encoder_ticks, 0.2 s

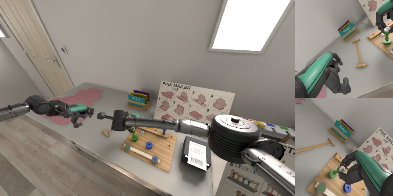R joints 77 -3 -93 84 34 -91 98, 458 149 108, 3 0 -100, 99 -14 3, 15, tips 15 32 124, 24 62 125, 6 62 125, -10 43 56, -22 42 51. L joints 72 97 -82 116 80 -40 10, 436 401 153, 1 0 -100, -97 22 0, 28, tips 16 -17 107, 16 -77 108, 6 -44 74, -10 -41 66, -21 -39 60. Torso joints 298. Base. Head 9 31. Camera 121 14 570, 80 13 -58, 15 -99 -1
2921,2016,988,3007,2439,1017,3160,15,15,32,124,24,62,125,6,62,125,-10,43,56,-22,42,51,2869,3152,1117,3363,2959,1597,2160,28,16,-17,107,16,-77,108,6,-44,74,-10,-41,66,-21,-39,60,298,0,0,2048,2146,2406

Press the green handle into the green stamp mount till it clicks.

2895,2021,997,3000,2413,1025,3144,1,16,44,120,23,57,123,6,54,122,-11,43,56,-21,41,51,2868,3151,1115,3363,2957,1598,2160,28,16,-16,106,16,-77,108,6,-44,74,-10,-41,66,-21,-39,60,299,0,0,2048,2145,2406
